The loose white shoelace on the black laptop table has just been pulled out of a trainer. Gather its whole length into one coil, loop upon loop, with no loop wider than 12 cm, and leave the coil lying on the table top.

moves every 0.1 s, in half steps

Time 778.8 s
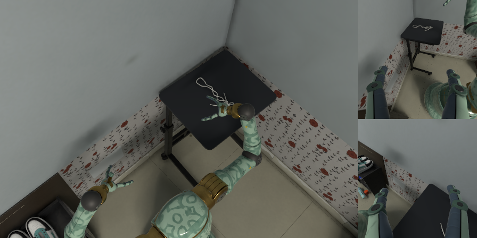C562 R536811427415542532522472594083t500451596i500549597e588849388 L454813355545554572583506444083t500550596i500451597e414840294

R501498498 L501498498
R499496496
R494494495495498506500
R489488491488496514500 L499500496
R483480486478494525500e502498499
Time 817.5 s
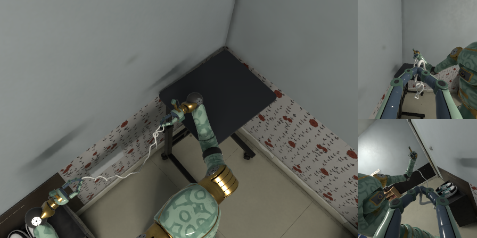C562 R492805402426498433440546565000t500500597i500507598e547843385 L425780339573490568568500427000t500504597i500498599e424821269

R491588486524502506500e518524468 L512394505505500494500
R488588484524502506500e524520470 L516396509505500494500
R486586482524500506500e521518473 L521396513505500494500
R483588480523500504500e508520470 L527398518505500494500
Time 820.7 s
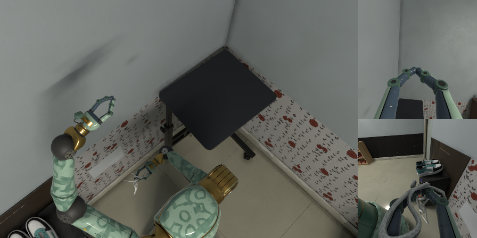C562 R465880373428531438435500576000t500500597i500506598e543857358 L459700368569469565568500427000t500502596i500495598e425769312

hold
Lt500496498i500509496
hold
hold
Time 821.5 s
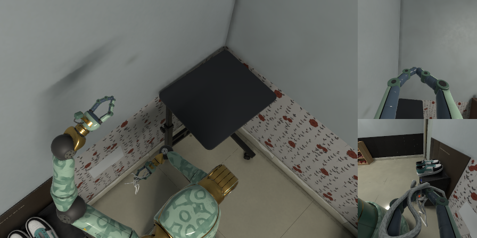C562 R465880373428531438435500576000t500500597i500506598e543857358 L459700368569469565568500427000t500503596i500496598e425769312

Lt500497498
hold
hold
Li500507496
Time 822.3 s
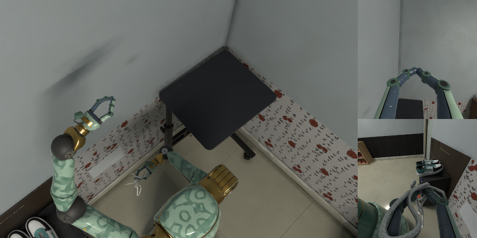C562 R465880373428531438435500576000t500500597i500506598e543857358 L459700368569469565568500427000t500503595i500496597e425769312

Li500506497
hold
hold
hold
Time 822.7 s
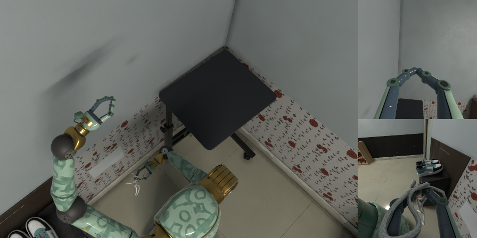C562 R465880373428531438435500576000t500500597i500506598e543857358 L459700368569469565568500427000t500503595i500496597e425769312

Lt500498499
hold
hold
hold
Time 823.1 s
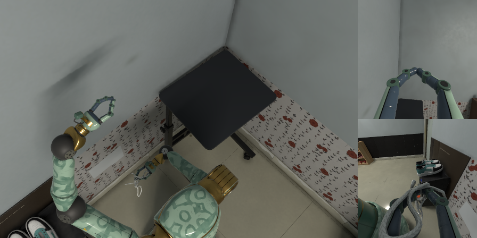C562 R465880373428531438435500576000t500500597i500506598e543857358 L459700368569469565568500427000t500503595i500496597e425769312

hold
Lt500498498 E501511
E501537
E500571
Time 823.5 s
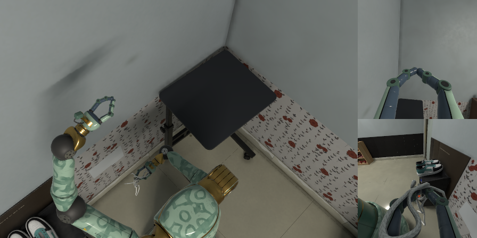C562 R465880373428531438435500576000t500500597i500506598e543857358 L459700368569469565568500427000t500504595i500496597e425769312

E500602
E500621
E500625
E500612
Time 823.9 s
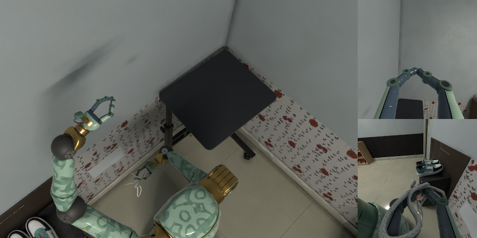C562 R465880373428531438435500576000t500500597i500506598e543857358 L459700368569469565568500427000t500504594i500496597e425769312

E500584
E500549
hold
hold
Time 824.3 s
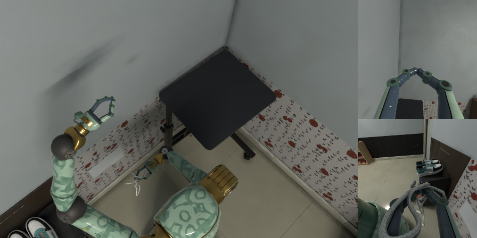C562 R465880373428531438435500576000t500500597i500506598e543857358 L459700368569469565568500427000t500504594i500496597e425769312

hold
Li500505497
hold
Li500505498
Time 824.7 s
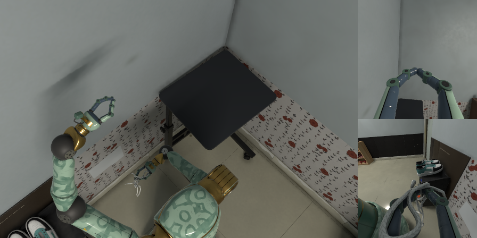C562 R465880373428531438435500576000t500500597i500506598e543857358 L459700368569469565568500427000t500504594i500496596e425769312

hold
hold
R501490501 L494514495499500501500e493510493
R500478503 L487532491497500503500t500502500i500500499e483524480
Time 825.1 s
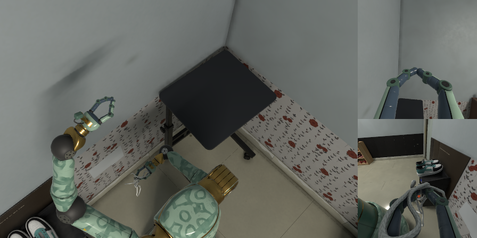C562 R465879373428531438434500576000t500500597i500506598e543857358 L459701367570470565568500427000t500504594i500496597e424770311

R499464504 L476554484496500504500t500515502i500486501e477542477
R498452506 L468572479495500506500t500526501i500474501e474562475
R498446509 L462584477493500507500t500525501i500474501e474568463
R498444509 L460590475493500507500t500515500
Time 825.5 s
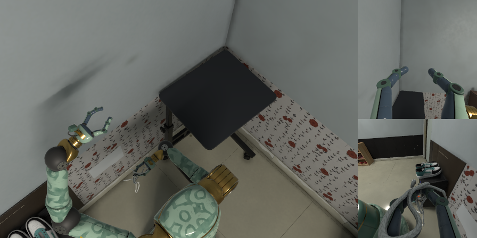C562 R464870375428531438434500576000t500500597i500506598e543857360 L452716364571475566568500427037t500525596i500477598e419782305

R499444507 L460590475493500507500i500492499
R498442509 L459590477493500507500t500501500
R499442510 L460592478492500509500i500500499
R499442510 L465592479492502509500t500499500
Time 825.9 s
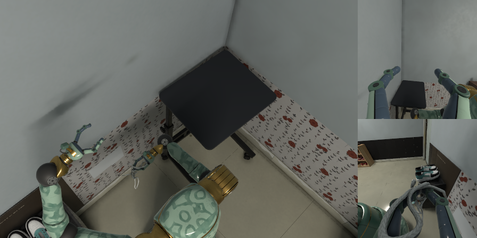C562 R463857377428531438435500576000t500500597i500506598e542856364 L442737359571483568569500427050t500531596i500470597e416796295

R498440509e481492518 L469594483493502507500
R498440509e478490518 L472598486493500507500i500501500
R498440509 L477598490493500507500t500499500
R499440510 L481598494493500507500
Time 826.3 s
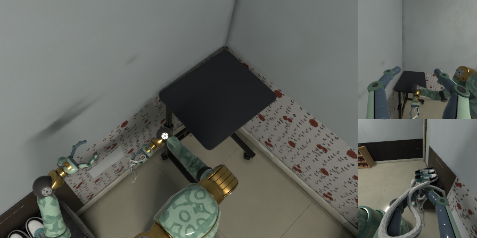C562 R462844379428531438434500576000t500500597i500506598e539854368 L435758356573490568568500427049t500530596i500471597e417809286

R499440510 L487600499495500506500
R498440509 L493602502496500504500e517544469
R498440509 L499602504496500504500
R499442510 L502602507496500504500
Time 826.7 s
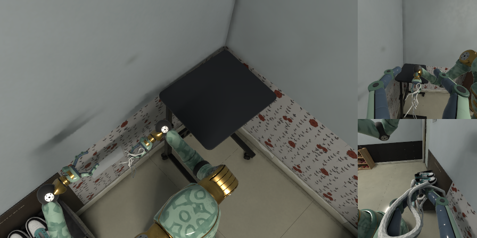C562 R461832381428531438435500576000t500500597i500506598e535851374 L433781356573495568568500427048t500529596i500471597e421819279

R499442510 L506602511496500504500
R499442510 L508602512496500504500
R498442509 L509600514496500504500
R499442507 L509600514496500504500
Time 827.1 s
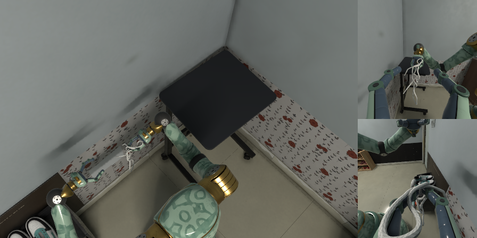C562 R461819384428531438435500576000t500500597i500506598e530846380 L434803359573499568568500427048t500529596i500471597e427829277

R499444507 L508596512496500504500
R499450507 L506588511496500504500
R500460506e477480514 L506570508
R502472504 L506546505497500503500
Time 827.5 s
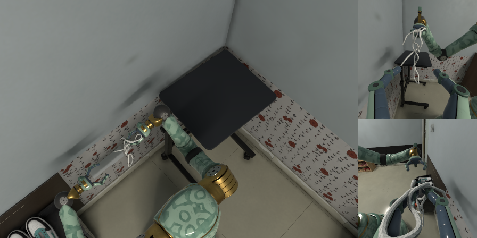C562 R460809385428531438434500576000t500500597i500506598e526841385 L435823362573502568568500427048t500529596i500471597e431835277

R501484501 L503522503
L503506500
hold
hold
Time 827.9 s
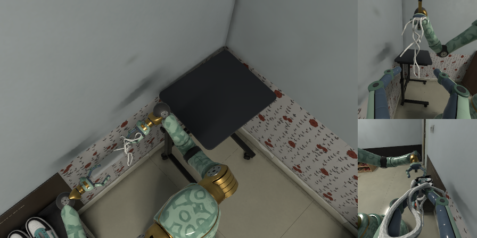C562 R460807385428531438434500576000t500500597i500506598e525840385 L435826362573504568568500427048t500529596i500471597e432836277

hold
E500496
E500477
E500446
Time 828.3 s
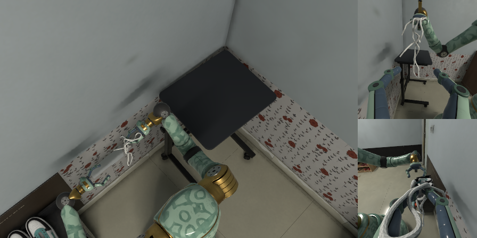C562 R460807386428531438435500576000t500500597i500506598e525840385 L435826362573504568568500427048t500529596i500471597e432836277

E500413
E500388
E500379
E500389
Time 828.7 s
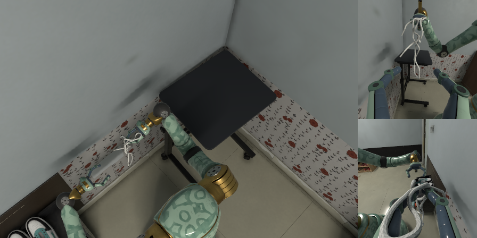C562 R460807386428531438435500576000t500500597i500506598e525840385 L435826362573504568568500427048t500529596i500471597e432836277

E500415
E500450
hold
hold
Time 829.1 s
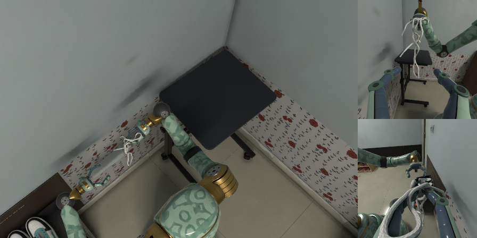C562 R460807386428531438435500576000t500500597i500506598e525840385 L435826362573504568568500427048t500529596i500471597e432836277

hold
hold
hold
hold
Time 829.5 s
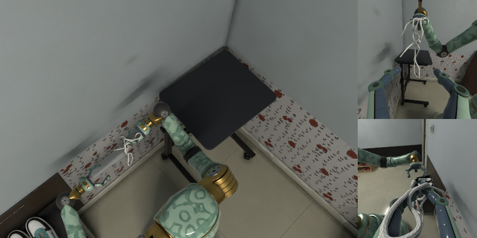C562 R460807386428531438435500576000t500500597i500506598e525840385 L435826362573504568568500427048t500529596i500471597e432836277

L505498510510500509500t500492501i500508500
L508496521521502519500t500498500i500504499
L512494526523502523500t500493499i500511498
L512496526524500524500t500495500i500505500
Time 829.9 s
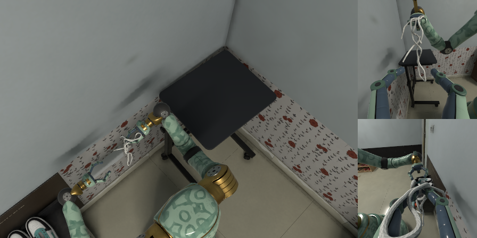C562 R460807386428531438435500576000t500500597i500506598e525840385 L436825367573504568566519428035t500524596i500478596e433837281

L512496526524500524500i500505500e502502528
L512496526524502524500i500500501e502500528
L511496523525502523500t500496499i500507499
L511496523525502523500t500499500i500500501
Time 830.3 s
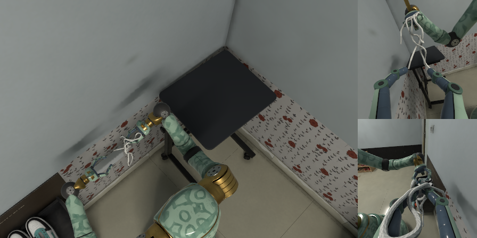C562 R460807386428531438435500576000t500500597i500506598e525840385 L438825372573503568560544433026t500519596i500483596e434838287

L511496523524500524500t500495499i500507499
L511496523524500524500t500500501i500498500
L517496526519502517500i500499500
L522498530513502512500t500502500
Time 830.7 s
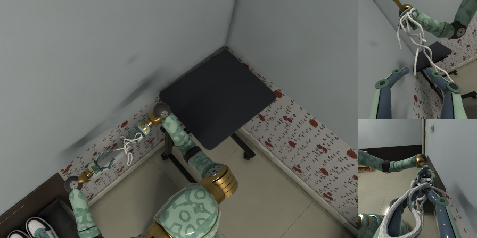C562 R460807386428531438435500576000t500500597i500506598e525840385 L441824378573503568552562441025t500518597i500483596e435839293

L524498527507500507500
L525498523
L521498519
L519500514
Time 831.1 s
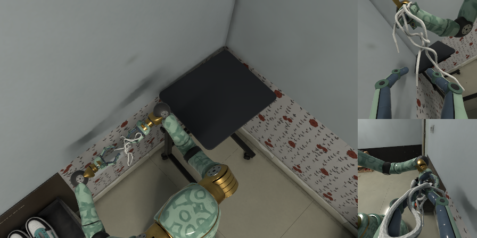C562 R460807386428531438435500576000t500500597i500506598e525840385 L446824383573503568551564443026t500519596i500482597e437840297

L512500508
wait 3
Lt500496500i500505500
hold
L500498497t500496500i500505500
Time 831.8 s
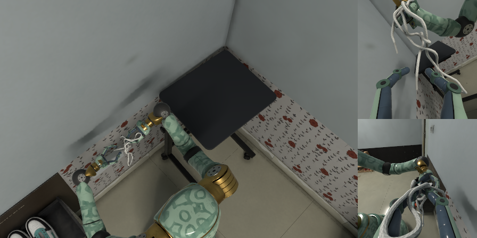C562 R460807386428531438434500576000t500500597i500506598e525840385 L447825384573503568551564443020t500516596i500485597e437840298

Lt500496500i500505500
Lt500496500i500505500
Lt500496500i500505500
Lt500496500i500505500
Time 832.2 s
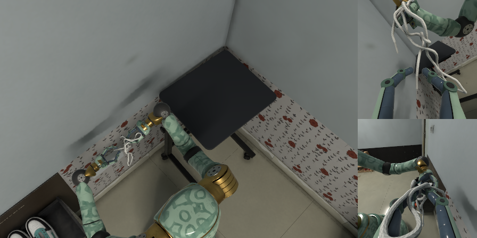C562 R460807386428531438435500576000t500500597i500506598e525840385 L447825384573503568551564443011t500512596i500490597e437840298

Lt500496500i500505500
Lt500496500i500505500
Lt500496500i500505500
Lt500496500i500505500
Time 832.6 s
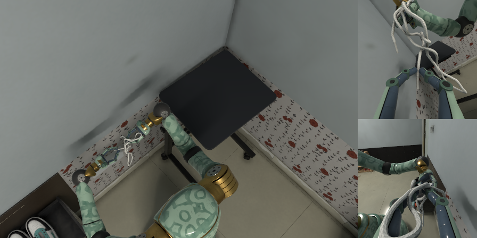C562 R460807386428531438434500576000t500500597i500506598e525840385 L447825384573503568551564443001t500507597i500495598e437840298

Lt500495500i500506500
Lt500495500i500507499
Lt500494500
Lt500493499
hold
Lt500491495i500514493
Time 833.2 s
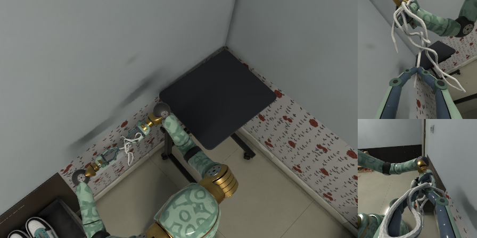C562 R460807386428531438434500576000t500500597i500506598e525840385 L447825384573503568551564443000t500504598i500496599e437840298

Lt500487493i500521489
Lt500486492i500523486
hold
Lt500487493
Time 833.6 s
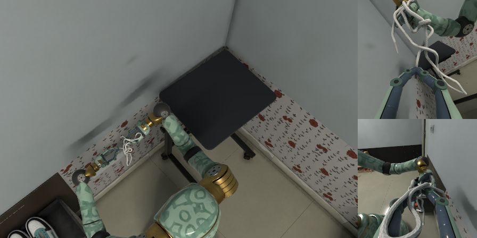C562 R460807386428531438435500576000t500500597i500506598e525840385 L447825384573503568551564443000t500502597i500497599e437840298

Lt500500499i500502498
hold
hold
Lt500496498i500506496
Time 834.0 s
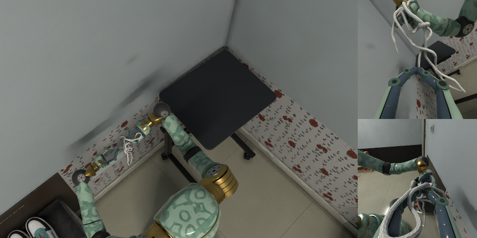C562 R460807386428531438434500576000t500500597i500506598e525840385 L447825384573503568551564443000t500504597i500495599e437840298

Li500507496
Lt500495498i500508496
Lt500494498i500509496
hold
